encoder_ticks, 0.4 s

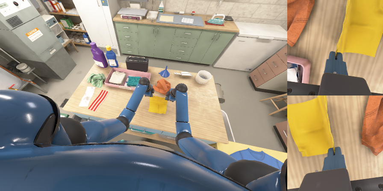R joints -8 15 93 13 -97 -79, 557 -97 114, 16 25 -96, 99 -2 16, 2. L joints -14 18 89 12 -94 -75, 562 46 112, 17 -25 -95, -98 1 -17, 2. Torso joints 839. Base. Camera 98 15 850, 52 11 -85, 21 -98 0
1955,2223,3106,2194,949,1147,2,1886,2248,3064,2183,983,1190,2,839,0,0,2048

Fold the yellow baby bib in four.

1957,2232,3081,2195,956,1144,0,1887,2258,3038,2183,990,1188,0,839,0,0,2048
